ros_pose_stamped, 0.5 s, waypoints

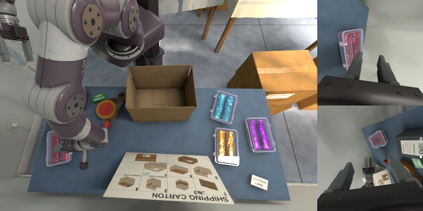R 380 -144 324, 53 60 -59, -54 -30 -79, 81. L 506 214 162, 74 -48 -48, 34 -36 87, 36. Base. Camera 229 540 825, -22 -26 -94, -72 69 -2
right_pose: {position: {x: 0.3801, y: -0.1443, z: 0.3236}, orientation: {x: -0.797, y: 0.402, z: -0.115, w: 0.436}}
right_gripper: {position: 0.0806}
left_pose: {position: {x: 0.5055, y: 0.2143, z: 0.1619}, orientation: {x: 0.778, y: 0.366, z: 0.268, w: 0.434}}
left_gripper: {position: 0.0362}
base: {forward: 0.0000, left: 0.0000, turn_left: 0.000}

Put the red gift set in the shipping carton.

right_pose: {position: {x: 0.3795, y: -0.1441, z: 0.3238}, orientation: {x: -0.796, y: 0.402, z: -0.115, w: 0.437}}
left_pose: {position: {x: 0.5029, y: 0.1995, z: 0.1524}, orientation: {x: 0.760, y: 0.425, z: 0.241, w: 0.428}}
base: {forward: 0.0000, left: -0.0001, turn_left: 0.000}
